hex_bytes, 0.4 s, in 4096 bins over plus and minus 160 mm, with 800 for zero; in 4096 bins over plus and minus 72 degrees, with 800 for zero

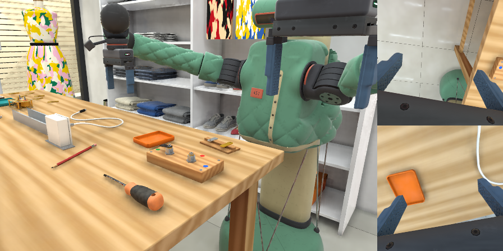R -221 141 893, 0 100 0, -69 0 72, 110. L 169 66 375, 0 100 0, -69 0 72, 110. Camera 308, 0 29 96, 100 0 0

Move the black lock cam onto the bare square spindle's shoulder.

8037F88048008008000007E78B981B7FD7FE8635D1
